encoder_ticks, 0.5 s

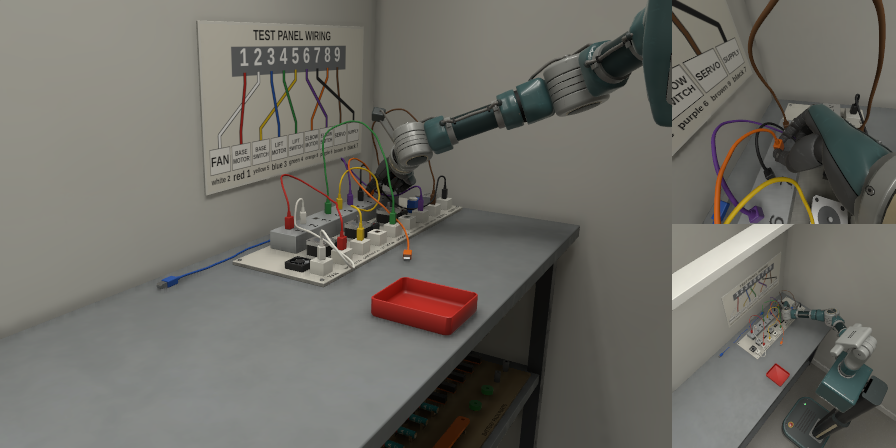R joints 57 44 -79 62 12 -59 155, 710 -418 67, 70 -1 -71, -1 -100 0, 2, tips 16 35 124, 16 61 125, 7 45 63, -10 43 56, -22 42 51. Torso joints 780. Base. Camera 13 854 399, 51 -81 -28, -85 -53 1
2694,2550,1146,2758,2189,1375,3815,2,16,35,124,16,61,125,7,45,63,-10,43,56,-22,42,51,780,0,0,2048

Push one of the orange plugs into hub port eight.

2684,2539,1141,2735,2173,1397,3817,0,17,56,116,19,40,117,6,45,63,-10,43,56,-21,41,51,779,0,0,2048
